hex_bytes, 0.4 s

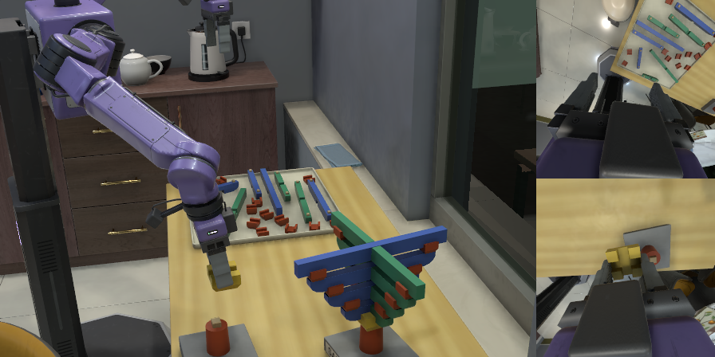R -111 620 1054, 14 99 5, 25 1 -97, 51. L -152 370 1834, 0 100 0, 41 0 -91, 94. Base. Camera 772, -2 39 92, 100 4 0

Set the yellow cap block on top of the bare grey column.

7149B484F800800800905800800800800800800000800800800
